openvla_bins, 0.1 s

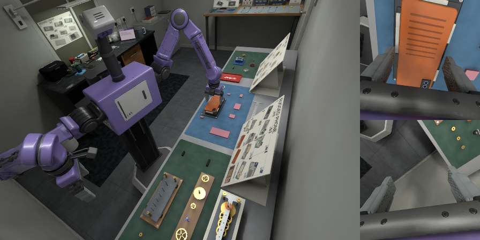R -317 218 568, 14 69 71, 55 54 -64, 94. L 228 -127 1125, 14 69 71, 87 26 -43, 86. Base. Camera 801, -14 -69 -71

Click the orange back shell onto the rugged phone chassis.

128 128 128 128 128 128 255 128 128 128 128 128 128 124 128 128 128
